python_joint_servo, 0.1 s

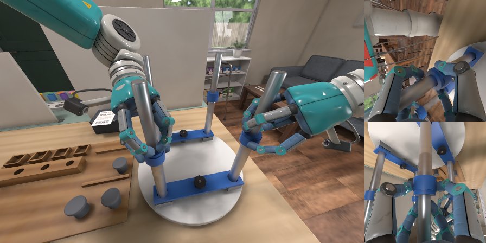R joints 29 75 -56 140 -132 34 152, 336 -173 1012, 38 65 -66, -39 76 53, 31, tips 0 -32 123, 32 0 123, 0 12 116, -12 0 117. L joints 97 24 -115 85 -17 63 104, 305 14 1012, -70 -28 -66, 17 83 -53, 29, tips 0 31 122, 12 0 117, 0 -12 116, -33 0 123. Torso joints 562. Base. Head -8 36. Camera 162 -13 1172, 80 -11 -59, -14 -99 0
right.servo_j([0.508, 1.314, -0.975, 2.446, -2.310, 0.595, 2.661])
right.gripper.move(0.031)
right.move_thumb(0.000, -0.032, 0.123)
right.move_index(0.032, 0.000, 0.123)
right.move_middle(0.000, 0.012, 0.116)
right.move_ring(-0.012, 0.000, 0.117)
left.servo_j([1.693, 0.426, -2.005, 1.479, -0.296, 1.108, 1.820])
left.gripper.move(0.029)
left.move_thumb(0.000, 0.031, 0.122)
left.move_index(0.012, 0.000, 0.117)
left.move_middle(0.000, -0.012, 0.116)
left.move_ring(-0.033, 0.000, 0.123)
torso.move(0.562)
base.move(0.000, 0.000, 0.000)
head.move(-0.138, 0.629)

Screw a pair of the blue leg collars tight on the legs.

right.servo_j([0.504, 1.313, -0.970, 2.446, -2.320, 0.601, 2.670])
right.gripper.move(0.016)
right.move_thumb(0.000, -0.017, 0.117)
right.move_index(0.011, 0.000, 0.116)
right.move_ring(-0.012, 0.000, 0.116)
left.servo_j([1.697, 0.427, -2.006, 1.484, -0.296, 1.108, 1.824])
left.gripper.move(0.015)
left.move_thumb(0.000, 0.017, 0.117)
left.move_ring(-0.010, 0.000, 0.115)
